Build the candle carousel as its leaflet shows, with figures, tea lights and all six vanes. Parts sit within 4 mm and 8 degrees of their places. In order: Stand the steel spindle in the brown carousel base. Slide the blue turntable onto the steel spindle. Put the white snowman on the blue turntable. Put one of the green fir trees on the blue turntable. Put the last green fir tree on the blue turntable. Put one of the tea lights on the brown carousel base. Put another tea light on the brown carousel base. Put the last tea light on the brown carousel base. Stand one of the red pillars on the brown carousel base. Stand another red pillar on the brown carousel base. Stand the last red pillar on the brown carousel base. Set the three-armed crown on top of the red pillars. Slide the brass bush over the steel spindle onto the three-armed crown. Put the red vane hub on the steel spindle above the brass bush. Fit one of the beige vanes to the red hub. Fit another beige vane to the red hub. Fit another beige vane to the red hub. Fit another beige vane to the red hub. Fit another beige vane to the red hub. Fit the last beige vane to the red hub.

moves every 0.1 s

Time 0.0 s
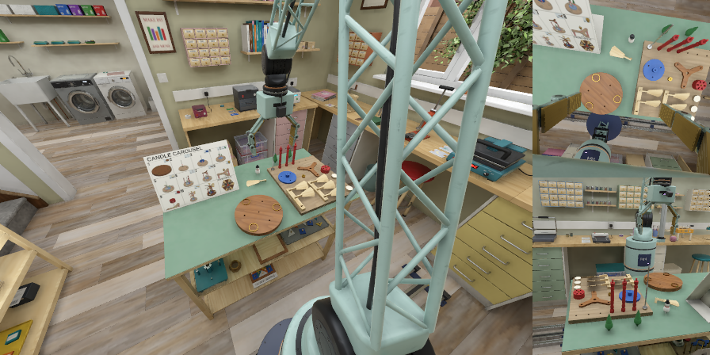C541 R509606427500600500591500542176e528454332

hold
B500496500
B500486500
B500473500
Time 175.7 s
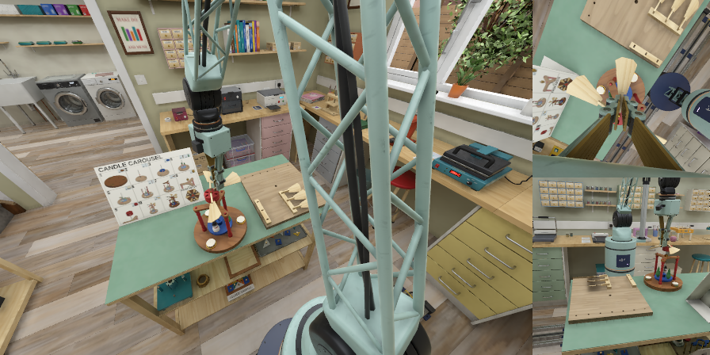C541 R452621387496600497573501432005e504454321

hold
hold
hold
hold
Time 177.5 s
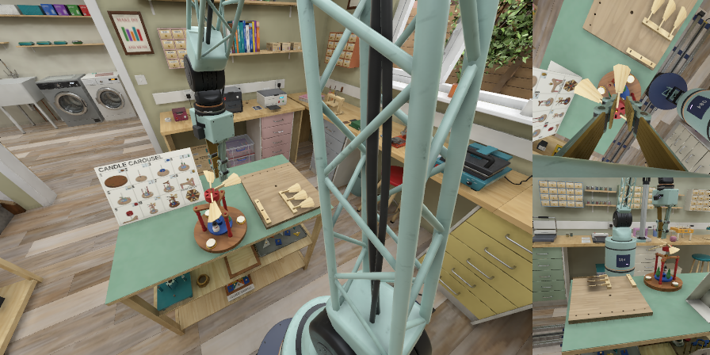C541 R458609389496600497572501430021e510450314

R538513509500505499500
R545526510500505499500
R548533510500506499500
R549533511500506499500
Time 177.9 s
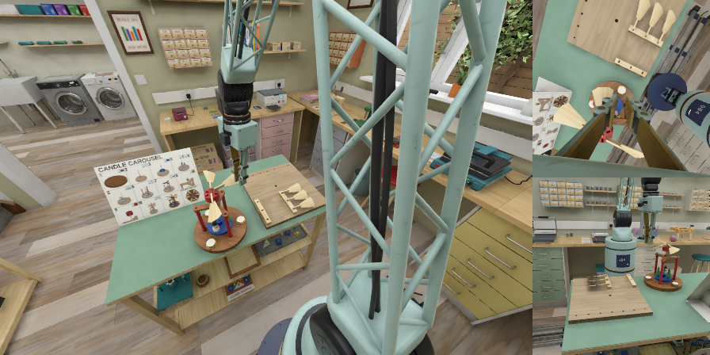C541 R477620393495600497566501425021e516451319

R550534510501506498500
R550534511501506498500
R549534510501506498500
R550534510501506498500
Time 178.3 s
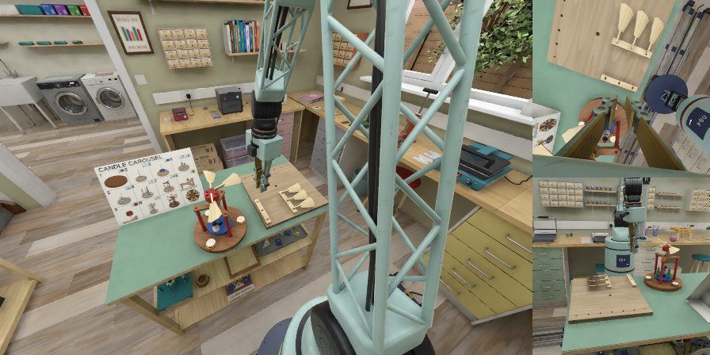C541 R498634397494600497559501419021e522455331

R550534510501506497500
R550534510501506497500
R549534511501506497500
R550534510501506497500
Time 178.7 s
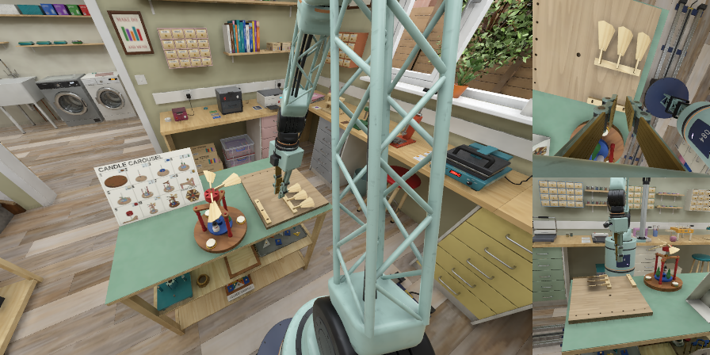C541 R519649401494600497551500414021e530461345

R549534510501506497500
R548533510501506498500
R543530509501505498500
R537525508501504497500
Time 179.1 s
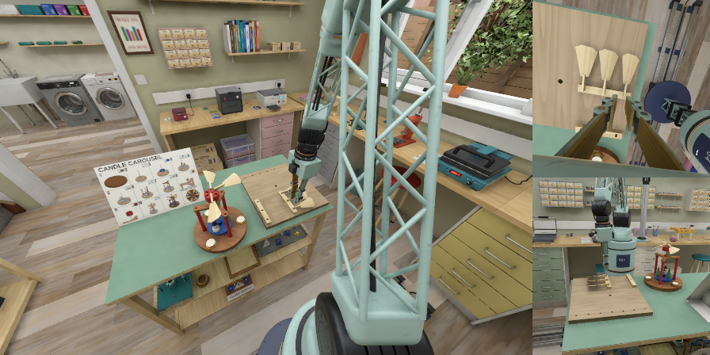C541 R538662405494600497544500410021e541469359

R525518505501503497500
R516511503501502497500
R508505501
hold
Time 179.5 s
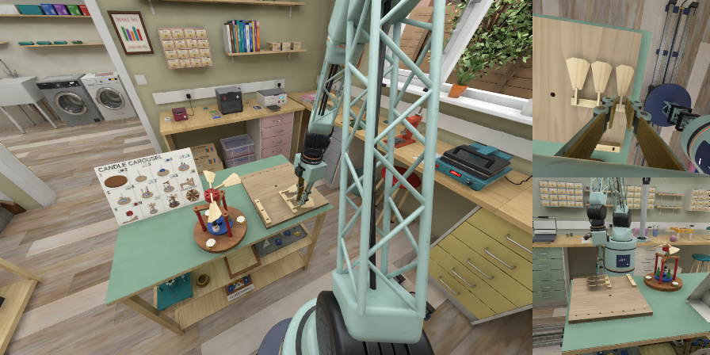C541 R544666406495600498542500409021e546472364

hold
hold
hold
R498504499
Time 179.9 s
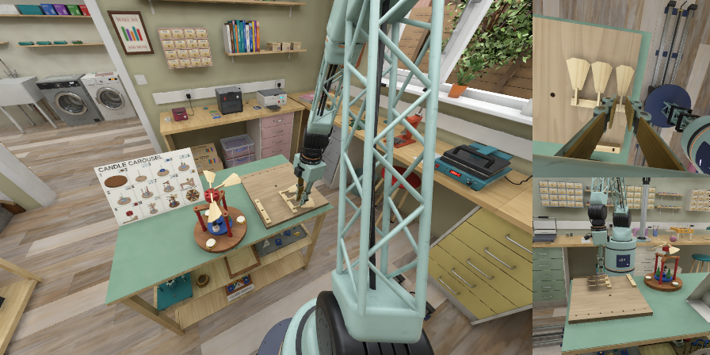C541 R544666407496600498542500409021e546472364

R496509498501501500500
R494515497
R494518496
R494517497
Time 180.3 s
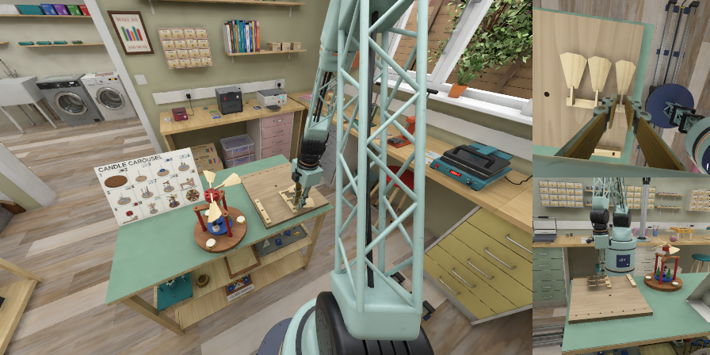C541 R542673405496600499541500409021e544476368

R496511498
R498505499
hold
hold
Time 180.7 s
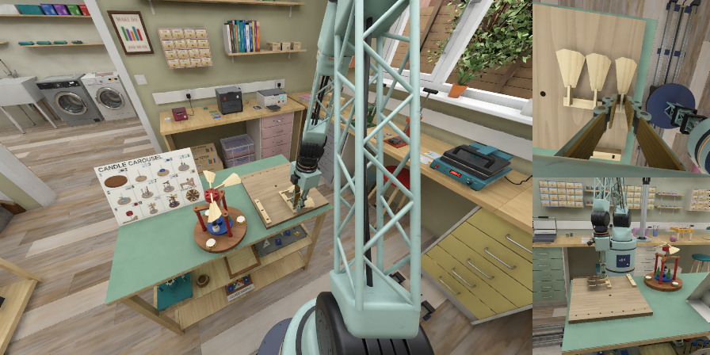C541 R541675405496600499541500409021e543478371

R500499500500500500479
R500500500
hold
hold
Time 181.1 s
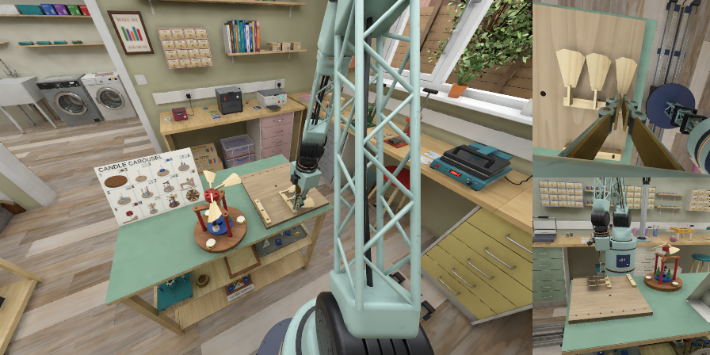C541 R541675405496600499541500409005e543478371

hold
hold
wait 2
R500492500
R499482500500499500500
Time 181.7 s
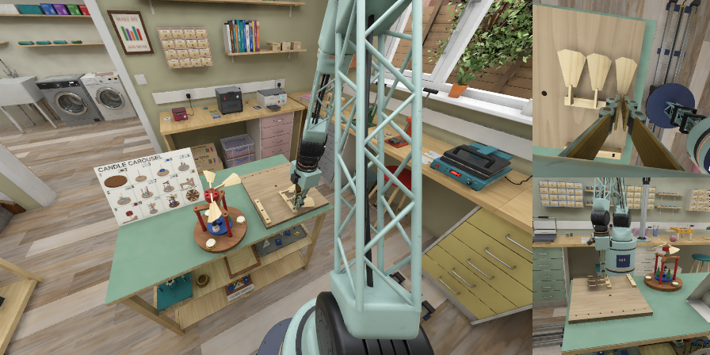C541 R541673405496600499541500409005e543477370

R496469500500496500500
R491462501500492499500
R482460500500481498500
R472463500501471498500
